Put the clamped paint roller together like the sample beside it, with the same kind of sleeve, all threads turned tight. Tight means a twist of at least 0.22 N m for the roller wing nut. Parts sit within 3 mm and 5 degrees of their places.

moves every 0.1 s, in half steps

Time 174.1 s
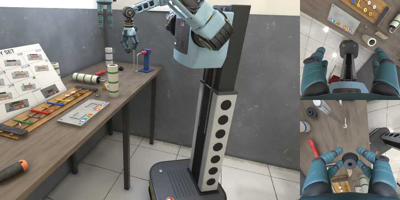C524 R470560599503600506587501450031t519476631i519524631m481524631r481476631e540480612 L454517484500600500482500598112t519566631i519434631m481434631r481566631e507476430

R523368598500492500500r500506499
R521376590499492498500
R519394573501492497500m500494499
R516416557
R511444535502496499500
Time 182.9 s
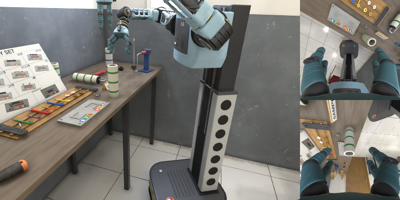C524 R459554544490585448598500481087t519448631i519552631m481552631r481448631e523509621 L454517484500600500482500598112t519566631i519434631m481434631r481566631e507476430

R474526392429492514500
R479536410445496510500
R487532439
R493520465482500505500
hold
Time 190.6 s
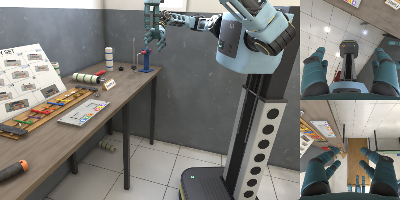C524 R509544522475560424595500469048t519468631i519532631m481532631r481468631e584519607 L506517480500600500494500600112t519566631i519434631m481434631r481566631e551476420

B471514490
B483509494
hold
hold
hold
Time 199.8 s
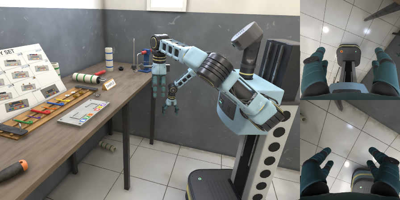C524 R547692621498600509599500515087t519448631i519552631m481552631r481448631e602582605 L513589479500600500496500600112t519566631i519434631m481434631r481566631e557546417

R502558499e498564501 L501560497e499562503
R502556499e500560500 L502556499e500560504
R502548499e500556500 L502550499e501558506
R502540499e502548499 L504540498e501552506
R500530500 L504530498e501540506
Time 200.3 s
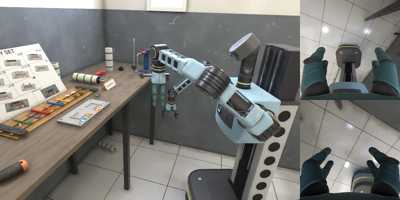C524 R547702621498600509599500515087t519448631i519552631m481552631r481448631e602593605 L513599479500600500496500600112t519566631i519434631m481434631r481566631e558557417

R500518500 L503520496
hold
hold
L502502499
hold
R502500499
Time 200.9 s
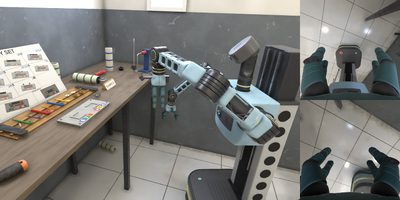C524 R547704621498600509599500515087t519448631i519552631m481552631r481448631e602596605 L513601479500600500496500600112t519566631i519434631m481434631r481566631e558560417

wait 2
R502500499
R502506499e498510501 L501506497e499508503
R502514499e498518501 L501514497e499516503
R501522497e498528501 L501524497e499528503
R501532497e498538501 L502534499e499536503
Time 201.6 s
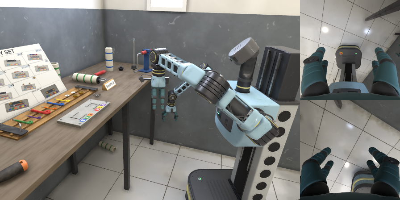C524 R547706621498600509599500515087t519448631i519552631m481552631r481448631e602597605 L513603479500600500496500600112t519566631i519434631m481434631r481566631e558561418

R502542499e498546501 L504544498e499546503
R502552499e498556501 L504554498e499554503
R500562500e497566499 L504564498e498560501
R500570500e496572500 L501572497e497564499
R500568500e496570500 L502568499e497564499
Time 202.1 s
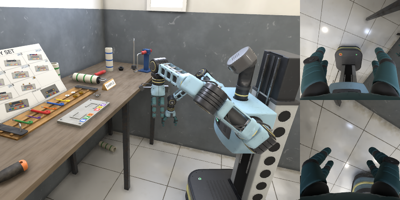C524 R547718621498600509599500515087t519448631i519552631m481552631r481448631e602608605 L513615478500600500496500600112t519566631i519434631m481434631r481566631e558571417

R502566499e497568499 L502564499e498562501
R501560497e498564501 L502560499e498562501
R501558497e498562501 L502560499e499560503
R502554499e500560500 L501556497e499560503
R502556499e500560500 L501558497e499560503
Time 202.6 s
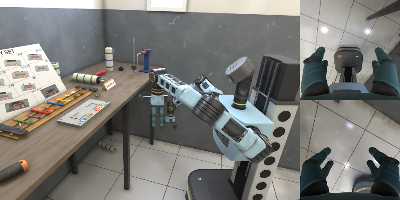C524 R547730621498600509599500515087t519448631i519552631m481552631r481448631e602620605 L513626479500600500496500600112t519566631i519434631m481434631r481566631e557583417

R502558499e500562500 L502558499e499560503
R502558499e498562501 L502558499e499560503
R500556500e498560501 L502556499e499560503
R500556500e498562501 L502558499e499560503
R500556500e498562501 L504558498e499560503
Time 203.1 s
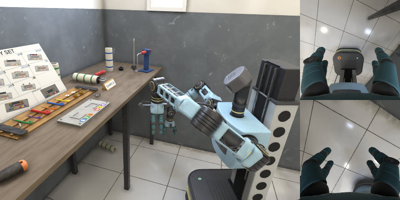C524 R547741621498600509599500515087t519448631i519552631m481552631r481448631e602631605 L513638479500600500496500600112t519566631i519434631m481434631r481566631e557594417

R502556499e500562500 L502558499e499560503
R502554499e500560500 L501556497e499560503
R502556499e498562501 L501558497e499560503
R499556498e498562501 L501556497e499560503
R499560498e497564499 L502560499e498560501
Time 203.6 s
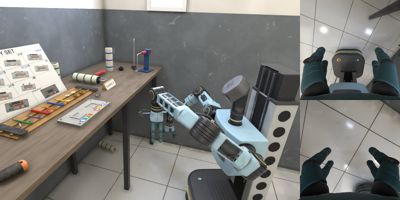C524 R547752621498600509599500515087t519448631i519552631m481552631r481448631e602642605 L513649478500600500496500600112t519566631i519434631m481434631r481566631e557605417

R500558500e498560501 L502556499e499558503
R502554499e498558501 L502556499e499558503
R502554499e500558500 L502556499e499558503
R502552499e500558500 L502554499e499558503
R500554500e498560501 L502556499e499558503
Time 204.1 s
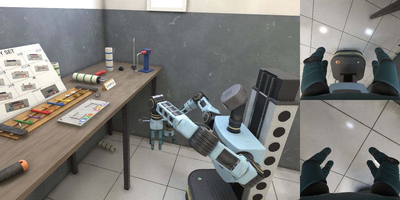C524 R547762621498600509599500515087t519448631i519552631m481552631r481448631e602653605 L513659479500600500496500600112t519566631i519434631m481434631r481566631e557616417

R500556500e498560501 L502556499e499558503
R500554500e498560501 L501556497e501558502
R502558499e498562501 L501558497e500560500
R502558499e498562501 L501558497e498560501
R500556500e498560501 L502556499e498558501
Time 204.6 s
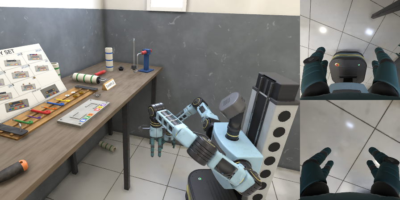C524 R548774621498600509599500515087t519448631i519552631m481552631r481448631e602664605 L513671478500600500496500600112t519566631i519434631m481434631r481566631e557627417

R500552500e498558501 L502554499e499556503
R500554500e498558501 L502554499e499556503
R500552500e500558500 L502554499e499556503
R500550500e500554500 L502550499e500556504
R500542500e502548499 L502542499e503554505
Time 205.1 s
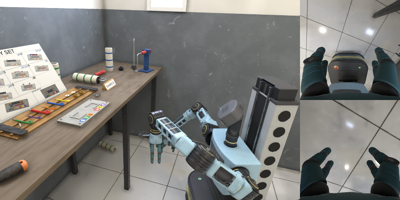C524 R547784621498600509599500515087t519448631i519552631m481552631r481448631e602675605 L513681479500600500496500600112t519566631i519434631m481434631r481566631e557638417

R502532499e502538499 L502532499e503544505
R502520499 L502522499e502530504
hold
R500504500
hold
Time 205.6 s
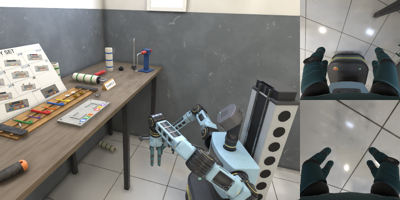C524 R548788621498600509599500515087t519448631i519552631m481552631r481448631e602679605 L514685479500600500496500600112t519566631i519434631m481434631r481566631e558644418

hold
hold
hold
B500497503
B501490510
B501480520
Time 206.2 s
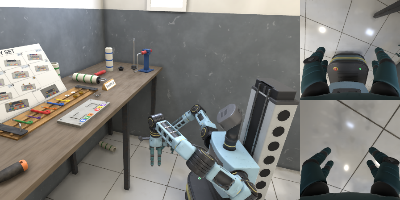C524 R545788622498600509599500517087t519448631i519552631m481552631r481448631e601680606 L513685479500600500494500600112t519566631i519434631m481434631r481566631e558644418

L500500500 B502470530
B503460539
B505452547
B506446555
B507440561
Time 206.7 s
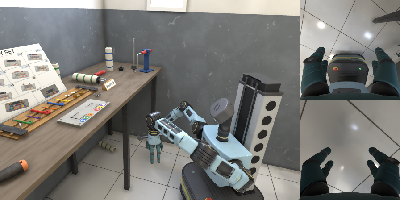C524 R518788629497600508595500532087t519448631i519552631m481552631r481448631e579680622 L510685483500600500478500597112t519566631i519434631m481434631r481566631e564644430

B507435566
B508431569
B508429571
B508428572
B508428572
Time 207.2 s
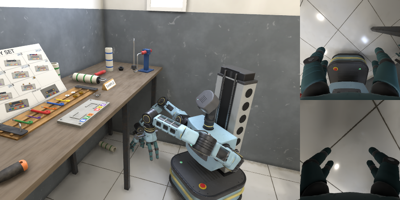C524 R476788633495600507583500555087t519448631i519552631m481552631r481448631e537680640 L505685490500600500454500589112t519566631i519434631m481434631r481566631e570644451

B508430570
B508434567
B507438562
B506444557
B505451550
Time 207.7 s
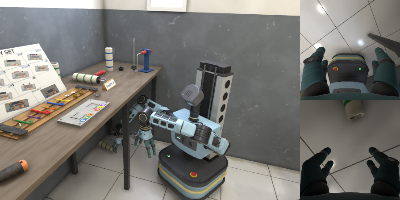C524 R438788627493600506569500573087t519448631i519552631m481552631r481448631e495680648 L499685494500600500435500576112t519566631i519434631m481434631r481566631e571644471

B504459542
B503467533
B502476523
B501486514
hold
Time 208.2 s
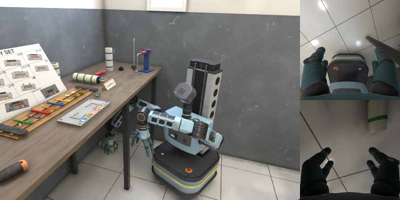C524 R423788622493600505562500578087t519448631i519552631m481552631r481448631e474680648 L496685495500600500429500570112t519566631i519434631m481434631r481566631e570644481

hold
hold
hold
R496500531500496500500
R492500563500492500500
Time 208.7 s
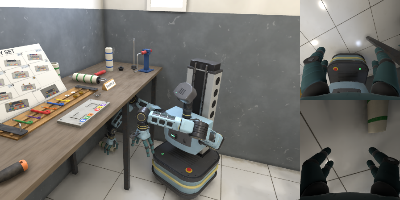C524 R423788623493600505561500579087t519448631i519552631m481552631r481448631e474680648 L496685495500600500428500570112t519566631i519434631m481434631r481566631e570644481

R486500592500490500500
R482502606500488500500
R481504613501486502500
R482508615501486502500
R483510607501486502500
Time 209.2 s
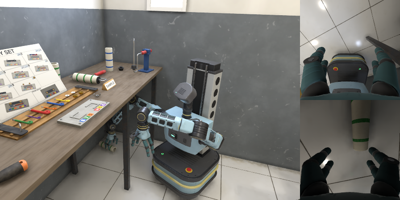C524 R420790643493600504554501584087t519448631i519552631m481552631r481448631e475678649 L496685495500600500428500570112t519566631i519434631m481434631r481566631e570644481

R486510595501488502500
R490506568
hold
hold
hold
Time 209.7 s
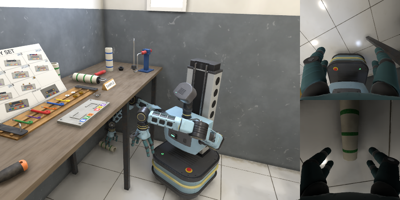C524 R418791654492600504551501586087t519448631i519552631m481552631r481448631e475680649 L496685495500600500428500570112t519566631i519434631m481434631r481566631e570644481

hold
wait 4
R497500499
hold
hold
R500498500
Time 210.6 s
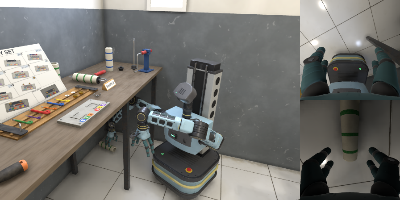C524 R418791654492600504551501586087t519448631i519552631m481552631r481448631e475681649 L496685495500600500428500570112t519566631i519434631m481434631r481566631e570644481

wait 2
R500518500t500512500i500487500m500488500r500513500
R501538502
R499556503t500512500i500488500m500488500r500512500
R499562503500500500500t500511500i500489500m500488500r500511500
R498560501t500503500i500495500m500495500r500505500
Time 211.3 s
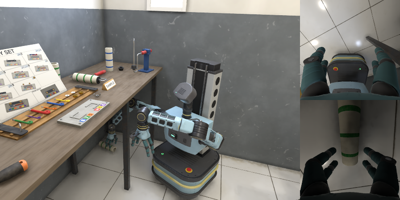C524 R418798654492600504551501586060t519462631i519539631m481539631r481461631e474686648 L496685495500600500428500570112t519566631i519434631m481434631r481566631e570644481

R498556501t500508499i500487499m500487499r500513499
R500544500t500502500i500497500m500497500r500503500
R501534502t500509498i500488498m500488498r500512498
Rt500500501i500501500m500501500r500499500
R503514501
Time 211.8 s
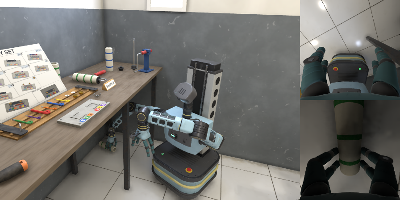C524 R417805654492600504551501586046t519468630i519531631m481532631r481467631e473694646 L496685495500600500428500570112t519566631i519434631m481434631r481566631e570644481

Rt500500501i500502501r500500501
Ri500501501r500502501
R500500500t500504499i500493500m500494500r500505500
Rt500508498i500485497m500487498r500512498
Rt500511497i500480495m500482496r500517496
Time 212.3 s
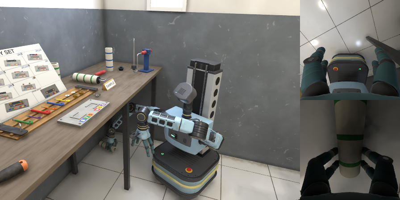C524 R418807654492600504551500586048t519468631i519532631m481532631r481467631e472695645 L496685495500600500428500570112t519566631i519434631m481434631r481566631e570644481

Rt500508498i500486497m500487497r500513497
Rt500505500i500490499m500491499r500509499
R500496500t500504500i500493499m500494499r500506499
R500492500t500503500i500495499m500496500r500505499
R500488500t500502500m500497500r500504500
R500472500i500496500r500504500
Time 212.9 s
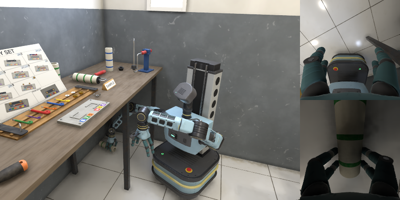C524 R418807654492600504551500586049t519467631i519533631m481532631r481466631e472694646 L496685495500600500428500570112t519566631i519434631m481434631r481566631e570644481

R501456497500502500500i500494499m500496499r500505499
R503440492499518498500t500505499i500492499m500494499r500507499
R505434484498538496500i500491498m500492499r500508499
R508432471495560496500
R510434461495576494500i500492499m500493499r500507499
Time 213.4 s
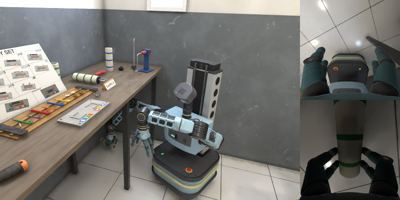C524 R418796652495600504567500574049t519467631i519532631m481532631r481467631e474686648 L496685495500600500428500570112t519566631i519434631m481434631r481566631e570644481

R512436453493586495500i500493499m500495499r500506499
R515438445493590495500t500503499i500494499
R516436438491590496500
R516436431489590497500t500503500
R516434425487590496500t500506500i500490499m500492499r500509499
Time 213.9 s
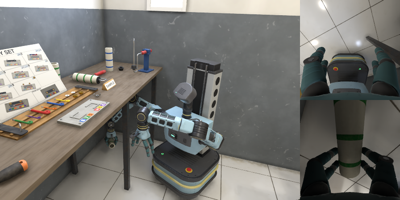C524 R421784641499600501597501525049t519467631i519533631m481532631r481467631e476676649 L496685495500600500428500570112t519566631i519434631m481434631r481566631e570644481

R515432416485590497500t500507500i500488498m500490499r500511499e516458505
R513428410484590499500t500507499r500511498
R508422406480588501500t500505499i500490498m500492499r500509499
R501412410478586505500t500504499i500493499m500494499r500506499
R490402415475580508500t500502499i500495499m500496499r500504499
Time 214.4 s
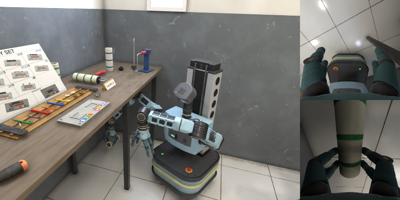C524 R423770624496599491594501467049t519467631i519532631m481532631r481467631e479666649 L496685495500600500428500570112t519566631i519434631m481434631r481566631e570644481

R478402439476564510500t500502500m500497500r500503500
R468412464478548509500t500503500i500494499m500496499r500505499
R473438487483528506500t500506500i500489498m500491499r500510499
R482464496t500509499i500486498m500488498r500513498
Rt500508499i500487498
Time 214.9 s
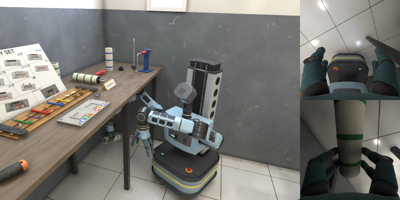C524 R418757617488597481582500443048t519467631i519532631m481532631r481467631e484659650 L496685495500600500428500570112t519566631i519434631m481434631r481566631e570644481

Rt500506499i500490498m500491499r500510499
Rt500504499i500493499m500494499r500507499
Rt500503499i500495499m500496499r500505499
Rt500502500i500496500m500498500r500503500
Ri500495499m500496500r500504499 B500505494
Rt500505500i500490499m500492499r500508499 B500513485
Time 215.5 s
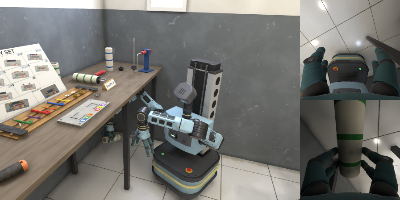C524 R419757618487597481582499442049t519467631i519533631m481533631r481466631e485659650 L496685495500600500429500571112t519566631i519434631m481434631r481566631e570644480

R503496501501500502500t500507499i500487498m500489498r500511498 B500523473
Ri500488498 B500532462
Rt500506499i500491498m500492499r500509499 B500540451
Rt500504499i500493498m500494499r500507499 B500548442
Rt500503500i500494499m500496500r500505500 B500554434
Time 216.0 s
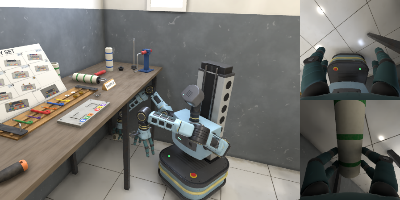C524 R442756630484597484571500430049t519467631i519532631m481532631r481467631e509659650 L498685495500600500442500581112t519566631i519434631m481434631r481566631e569644470

Ri500495500m500497500 B501560428
Ri500493499m500495499r500506499 B502564423
Rt500505499i500491499m500493499r500508499 B503567420
B503568418
Ri500492499r500507499 B502568417
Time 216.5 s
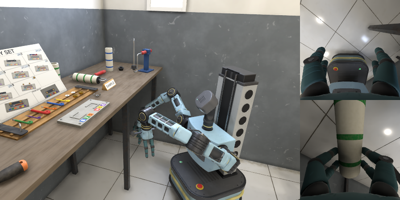C524 R486756640480597489549500413049t519467631i519532631m481532631r481467631e555659641 L501685495500600500467500594112t519566631i519434631m481434631r481566631e562644452

Rt500504500i500493499m500495500 B502566419
Rt500503500i500494499r500506500 B502564422
B502560427
Rr500505499 B501555434
Rm500496499 B501548442
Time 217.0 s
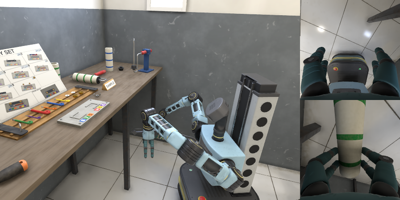C524 R527756638478597495524500403049t519467631i519532631m481532631r481467631e595659621 L504685494500600500493500600112t519566631i519434631m481434631r481566631e551644436

B500541451
B500532460
B499523471
Rt500504499i500492498m500494499r500507499 B500514482
Rt500505499m500493499
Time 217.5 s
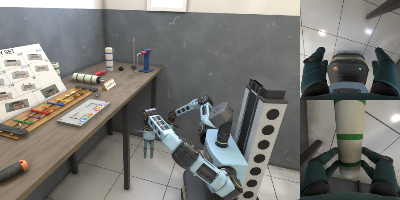C524 R544756634477597497513500401049t519467631i519532631m481532631r481467631e612659607 L505685494500600500504500600112t519566631i519434631m481434631r481566631e544644430

hold
Ri500492499
hold
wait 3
R500496500 L502496499
R500490500e500492500 L502490499e499492503
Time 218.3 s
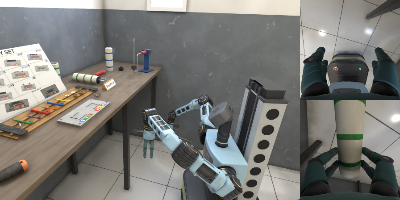C524 R544756634477597497513500401049t519467631i519532631m481532631r481467631e612659607 L505685494500600500504500600112t519566631i519434631m481434631r481566631e544644430

R500480500e500484500 L502482499e499484503
R502470499e498472501 L502472499e498472501
R502460499e498462501 L501462497e498462501
R502450499e498452501 L501452497e498452501
R500440500e500446500 L501442497e499446503
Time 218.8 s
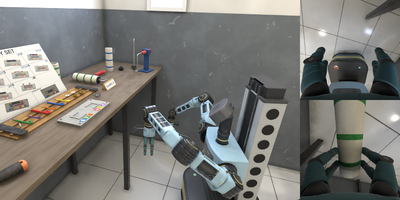C524 R544751634477597497513500401049t519467631i519532631m481532631r481467631e613654607 L505679494500600500504500600112t519566631i519434631m481434631r481566631e544638430

R500432500e502440499 L502434499e501442506
R500428500e504438498 L500430500e501440506
R500430500e502438499 L500430500e501438506
R501430497e502438499 L502432499e500438504
R501434497e500440500 L502436499e501440502
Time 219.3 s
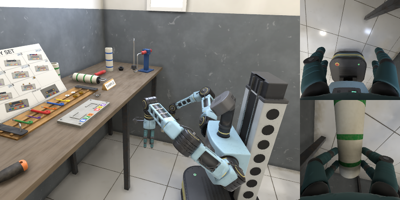C524 R544738634477597497513500401049t519467631i519532631m481532631r481467631e613642606 L505667494500600500504500600112t519566631i519434631m481434631r481566631e544627430

R502440499e498442501 L502442499e501442502
R500440500e498444501 L502442499e499442503
R500440500e498442501 L502440499e499442503
R500440500e498442501 L502440499e498442501
R502438499e498442501 L501438497e499440503
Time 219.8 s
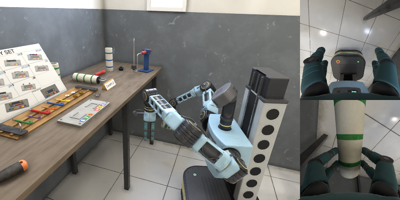C524 R544727634477597497513500401049t519467631i519532631m481532631r481467631e613630606 L505655494500600500504500600112t519566631i519434631m481434631r481566631e544615430

R502440499e498442501 L501442497e498442501
R502436499e500442500 L501438497e501440502
R501438497e500442500 L502440499e499442503
R499438498e498444501 L502440499e499442503
R499442498e498444501 L502442499e499442503
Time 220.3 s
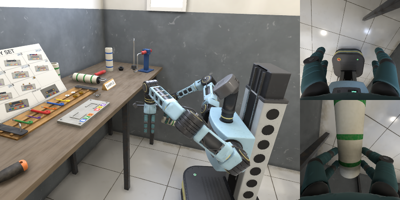C524 R544715634477597497513500401049t519467631i519532631m481532631r481467631e613619606 L505644494500600500504500600112t519566631i519434631m481434631r481566631e545604430

R500438500e498444501 L501440497e499442503
R502440499e498444501 L501442497e499442503
R502440499e500444500 L501442497e498444501
R502440499e500444500 L502440499e499444503
R502440499e498444501 L502442499e499444503
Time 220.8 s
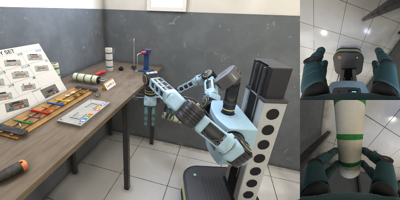C524 R544705634477597497513500401049t519467631i519532631m481532631r481467631e613608606 L505634494500600500504500600112t519566631i519434631m481434631r481566631e544593430

R502440499e498444501 L502440499e499442503
R502438499e498442501 L502440499e499442503
R502438499e498442501 L501440497e499440503
R500440500e498442501 L501442497e498442501
R500440500e498442501 L501440497e501440502
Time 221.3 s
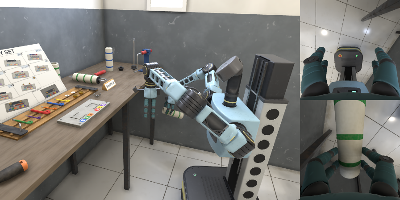C524 R544693634477597497513500401049t519467631i519532631m481532631r481467631e613596606 L505621494500600500504500600112t519566631i519434631m481434631r481566631e544582430

R501440497e498444501 L502440499e499442503
R501440497e498444501 L502440499e499442503
R501438497e500442500 L504440498e499442503
R502440499e498444501 L504442498e498442501
R502440499e498444501 L503442496e498442501
